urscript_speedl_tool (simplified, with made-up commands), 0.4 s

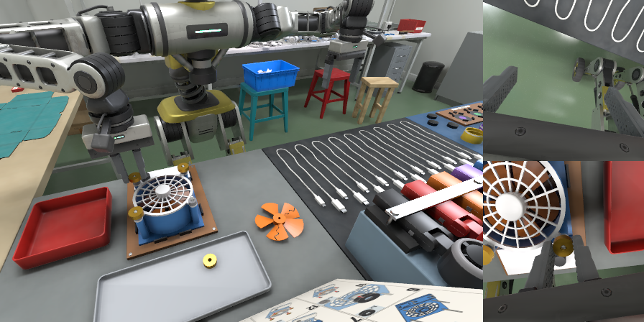R -231 327 385, 0 100 0, -90 0 -44, 24. L 318 252 763, 0 100 0, -88 0 -47, 110. Base. Camera 1223, 0 60 80, 100 0 0

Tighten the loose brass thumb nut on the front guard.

right: speedl(in_tool([0.000, -0.001, 0.000, 0.00, 0.01, 2.25]), a=5)
right: rq_move(255)
left: speedl(in_tool([0.000, 0.000, 0.000, 0.00, 0.00, 0.00]), a=5)
left: rq_move(0)
set_base([0.000, 0.000, 0.000])
